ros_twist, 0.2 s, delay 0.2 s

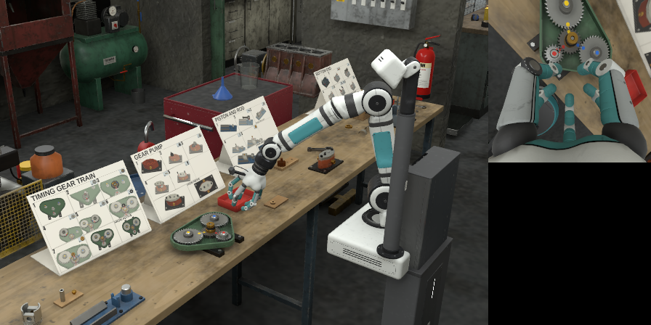R 525 248 173, 41 22 -88, 7 -97 -22, 51, tips 0 -33 146, 32 -10 146, 20 27 146, -20 27 146, -31 -10 146. Base. Camera -727 1859 1247, 55 -72 -41, -79 -61 0

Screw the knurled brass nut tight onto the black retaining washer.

twist: {linear: {x: -0.028, y: -0.021, z: 0.022}, angular: {x: 0.03, y: -0.05, z: 0.02}}
gripper: {position: 0.051}
thumb: {thumb_x: 0.000, thumb_y: 0.000, thumb_z: 0.000}
index: {index_x: 0.000, index_y: 0.000, index_z: 0.000}
middle: {middle_x: 0.000, middle_y: 0.000, middle_z: 0.000}
ring: {ring_x: 0.000, ring_y: 0.000, ring_z: 0.000}
little: {little_x: 0.000, little_y: 0.000, little_z: 0.000}
cmd_vel: {linear: {x: 0.000, y: 0.000}, angular: {z: 0.00}}
